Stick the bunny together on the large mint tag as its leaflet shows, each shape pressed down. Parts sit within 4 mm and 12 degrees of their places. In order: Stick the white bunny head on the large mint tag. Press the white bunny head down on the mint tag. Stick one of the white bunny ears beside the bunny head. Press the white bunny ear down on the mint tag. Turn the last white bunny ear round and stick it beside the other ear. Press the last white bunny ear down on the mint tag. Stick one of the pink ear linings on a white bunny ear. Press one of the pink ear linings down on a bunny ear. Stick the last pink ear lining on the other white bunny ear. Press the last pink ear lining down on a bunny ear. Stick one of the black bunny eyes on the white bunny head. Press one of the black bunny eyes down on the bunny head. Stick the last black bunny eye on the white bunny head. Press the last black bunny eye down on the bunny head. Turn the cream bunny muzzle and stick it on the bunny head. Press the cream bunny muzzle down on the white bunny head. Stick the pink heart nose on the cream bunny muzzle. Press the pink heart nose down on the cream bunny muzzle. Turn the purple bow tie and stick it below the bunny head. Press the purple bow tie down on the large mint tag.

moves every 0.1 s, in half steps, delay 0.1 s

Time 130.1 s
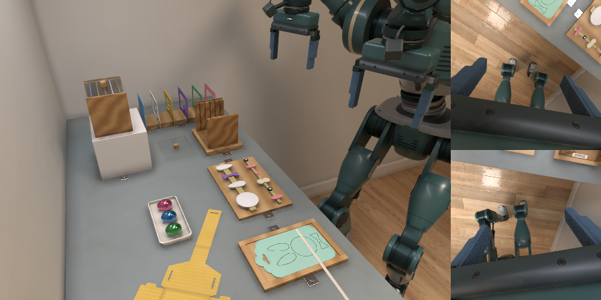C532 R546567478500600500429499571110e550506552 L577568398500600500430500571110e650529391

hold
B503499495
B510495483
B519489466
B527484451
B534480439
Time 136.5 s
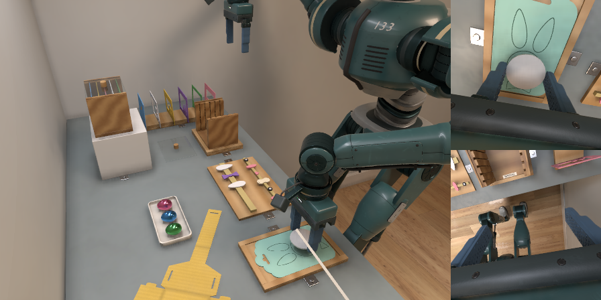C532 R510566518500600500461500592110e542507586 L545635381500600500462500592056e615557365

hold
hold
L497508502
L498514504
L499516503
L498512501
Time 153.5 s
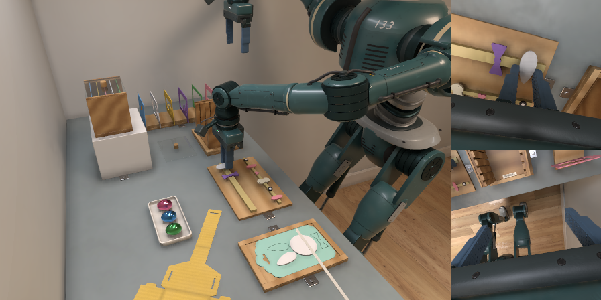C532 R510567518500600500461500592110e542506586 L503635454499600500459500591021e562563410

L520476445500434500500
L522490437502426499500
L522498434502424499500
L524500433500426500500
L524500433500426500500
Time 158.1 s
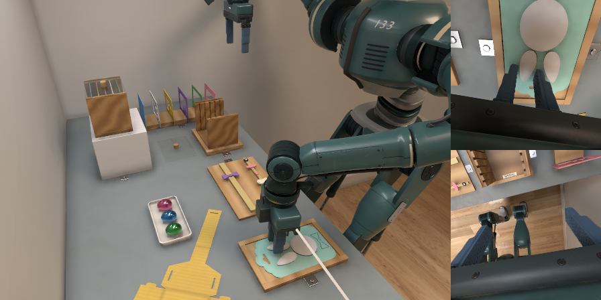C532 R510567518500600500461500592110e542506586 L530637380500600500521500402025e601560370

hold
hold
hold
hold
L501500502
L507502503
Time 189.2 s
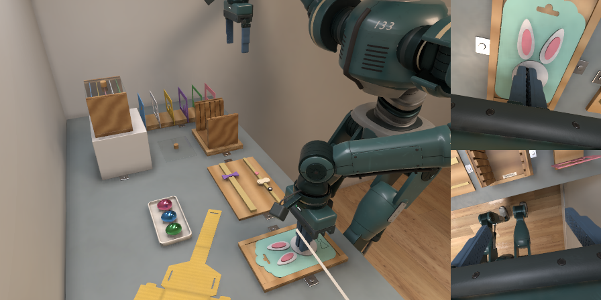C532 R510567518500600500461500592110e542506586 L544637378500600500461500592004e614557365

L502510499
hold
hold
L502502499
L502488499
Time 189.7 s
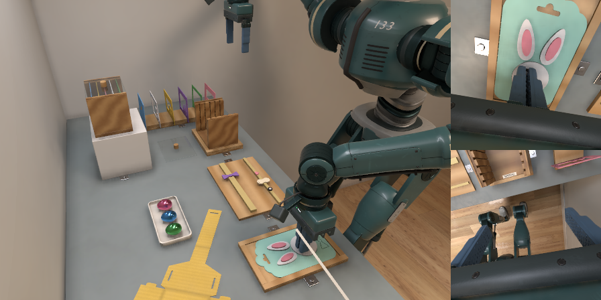C532 R510566518500600500461500592110e542506586 L544637378499600500461500592004e614557365

L502482499
hold
hold
L498500501
hold
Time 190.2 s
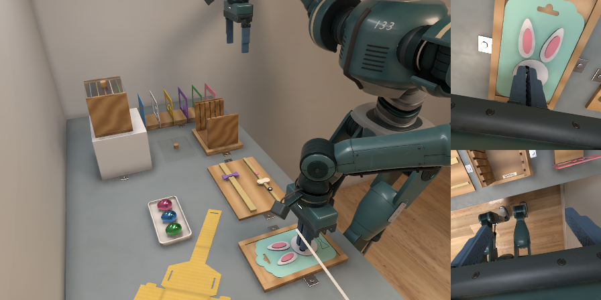C532 R510567518500600500461500592110e542506586 L544635378500600500461500592004e615557365

hold
L498484515500482500518
L493472533500464500500
L486472553501448502500
L483484567502438499500
L481492576502432499500
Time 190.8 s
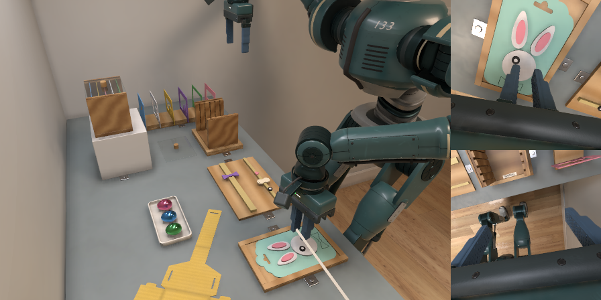C532 R510566518500600500461500592110e542506586 L543631385499600500441500581022e613555366

L481498578500428500500e453496515
L481500578501428502500
L481500578501428502500
L481500578503428501500
L481500578502428499500
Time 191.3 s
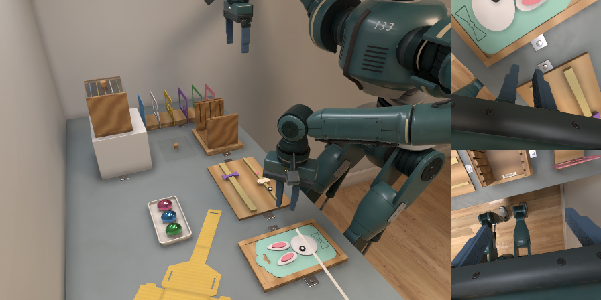C532 R510567518500600500461499592110e542507586 L537630405499600500405499530022e601555370

L481502578500428500500
L480504574501432502500
L485510562501446502500
L489514547500460500500
L494510528500478500500
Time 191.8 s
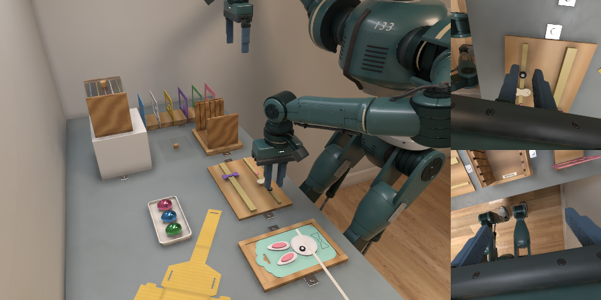C532 R510567518500600500461499592110e542507586 L533631425500600500405500470022e589558377

L496504509
hold
hold
L502510499
L502518499
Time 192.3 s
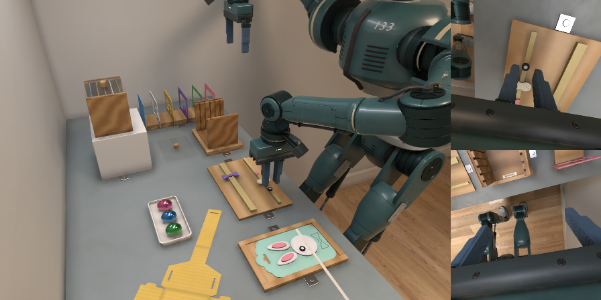C532 R510567518500600500461499592110e542507586 L532632428500600500408500461022e586559379

L501520497
L500518500
L500514500e500498500
L500508500
hold
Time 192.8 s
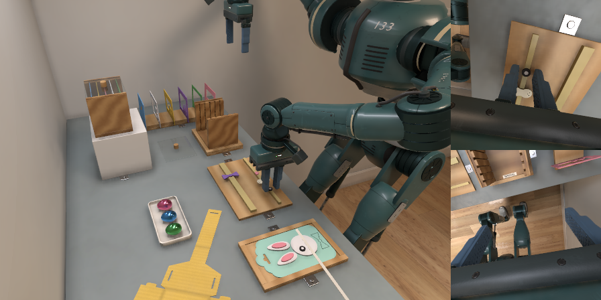C532 R510566518500600500461500592110e542507586 L532636428500600500408500461022e586560379

L500502500
hold
hold
L500500500500500500488
hold
hold
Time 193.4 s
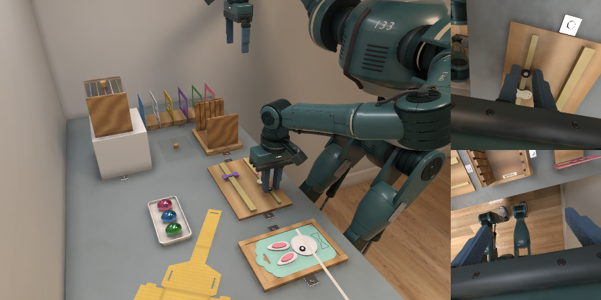C532 R510567518500600500461500592110e542506586 L532637428500600500408500461016e586560380

hold
L500498500
L501482497500500500497
L502466492
L509464469
L515472441
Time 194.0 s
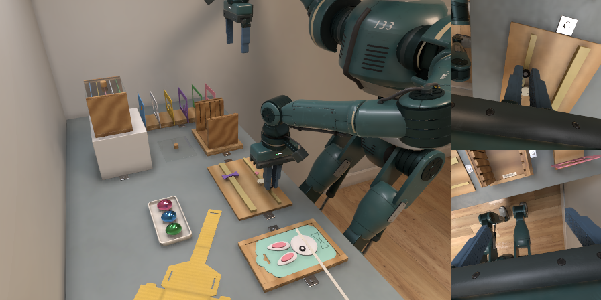C532 R510567518500600500461500592110e542506586 L532634427500600500408499461012e587558379

L519484414
L523496398
L525502390
L525502390
L523504398
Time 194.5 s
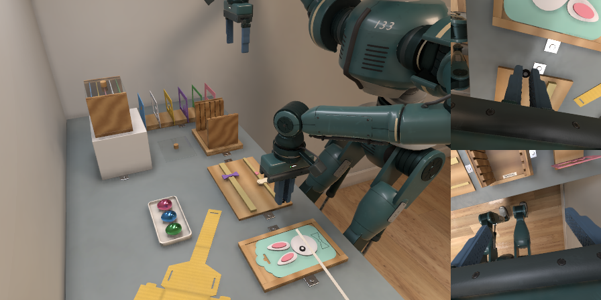C532 R510567518500600500461500592110e542506586 L537630405499600500408499461012e602556370

L521510409
L516518431e530502491
L511524450e514502496
L506518472
hold
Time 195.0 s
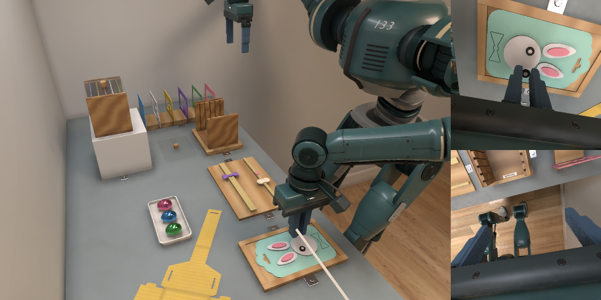C532 R510566518500600500461500592110e542506586 L542633383500600500408500461012e612557366

L500500500500500500500
hold
L498502501
L499508503
L500514504
L501516502
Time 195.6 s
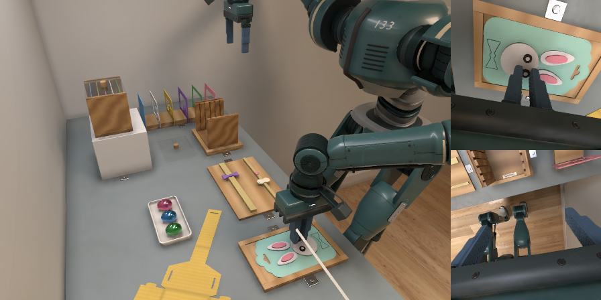C532 R510567518500600500461500592110e542506586 L542635382500600500408500461012e612557366

L500512500
L500508500
L500506500
hold
hold
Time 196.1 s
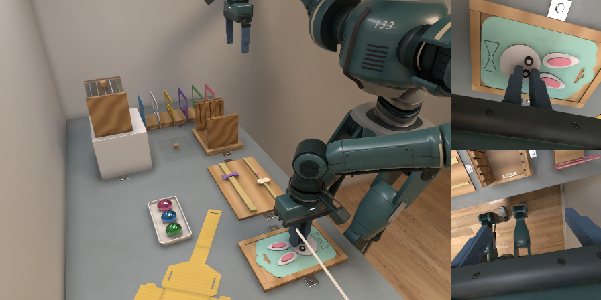C532 R510567518500600500461500592110e542506586 L542638383500600500408500461012e612558366

hold
L500500500500500500506
hold
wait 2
L500496500
L500490500
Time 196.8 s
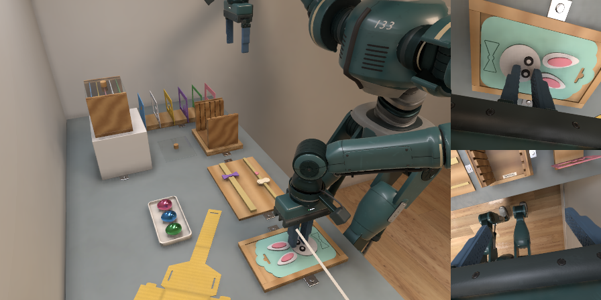C532 R510567518500600500461500592110e542506586 L542638383500600500408500461018e612558366

L500490500
L500494500
hold
hold
hold
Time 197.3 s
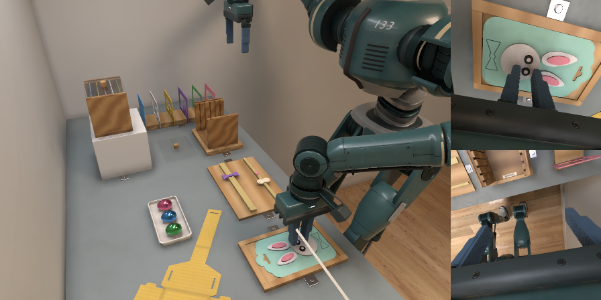C532 R510567518500600500461500592110e542506586 L542636383500600500408500461018e612558366

L500500500500500500489
hold
hold
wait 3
L500504500
L500508500
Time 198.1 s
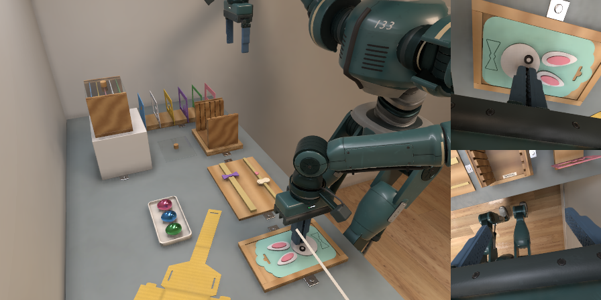C532 R510567518500600500461500592110e542506586 L542636383500600500408500461004e612558366

L500510500
L500510500
hold
L500508500
L500502500
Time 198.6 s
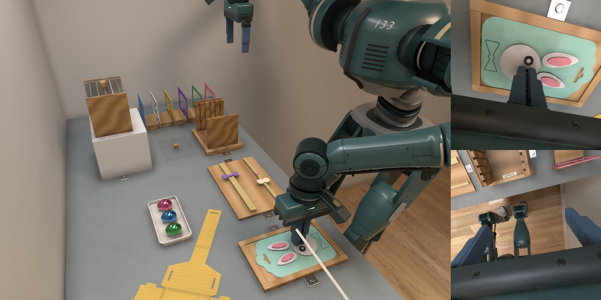C532 R510566518500600500461500592110e542506586 L542637383499600500408499461004e612558366

L500488500
L500482500
L500486500
hold
hold
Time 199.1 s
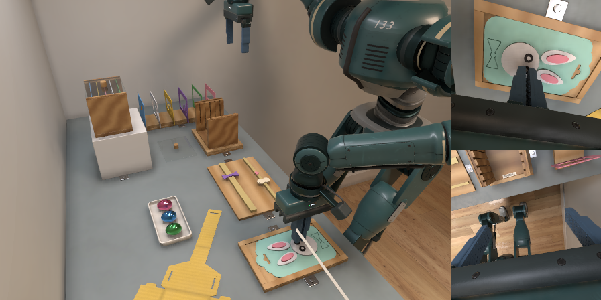C532 R510567518500600500461500592110e542506586 L542635383500600500408500461004e612558366

L496484519500500500540
L490470540500500500540
L482472566500500500540
L477486588
L472496603e437494523
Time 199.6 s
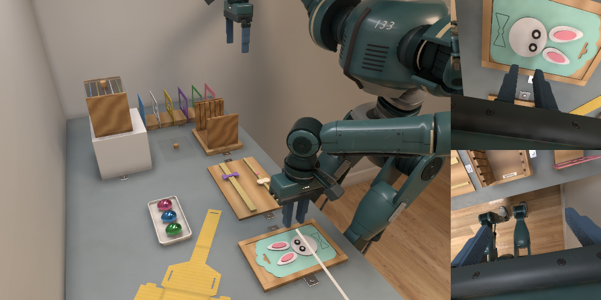C532 R510566518500600500461499592110e542506586 L540631390499600500408500461023e609556367

L472498610
L472498612
L471500611
L472502605
L474504594
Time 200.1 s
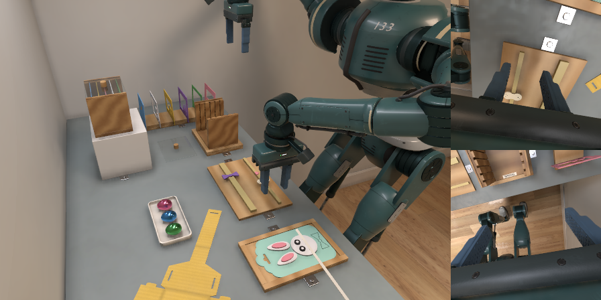C532 R510566518500600500461499592110e542507586 L533630419500600500408500461045e591556375

L480510577
L486516556
L493512530
hold
L500500500
